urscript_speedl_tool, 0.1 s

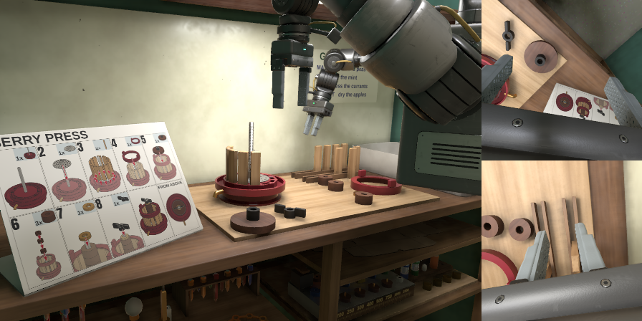R 268 179 1433, -30 94 -19, -54 0 84, 32. L 108 37 813, 0 100 0, -54 0 -84, 110. Base. Camera 1169, 0 20 98, 100 -2 0

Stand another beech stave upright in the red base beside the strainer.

speedl(in_tool([-0.182, 0.022, 0.020, -0.10, 0.06, 0.32]), a=5) # right
rq_move(181) # right
speedl(in_tool([0.000, 0.000, 0.000, 0.00, 0.00, 0.00]), a=5) # left
rq_move(0) # left
set_base([0.000, 0.000, 0.00])
